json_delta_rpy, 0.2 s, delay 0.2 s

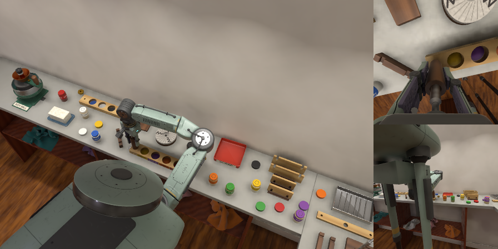R 475 369 78, 0 0 -100, -2 -100 0, 30. Base. Camera -54 -419 1405, 46 39 -80, 63 -77 -1

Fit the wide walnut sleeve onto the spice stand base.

{"arm": {"grip": 0.39}}
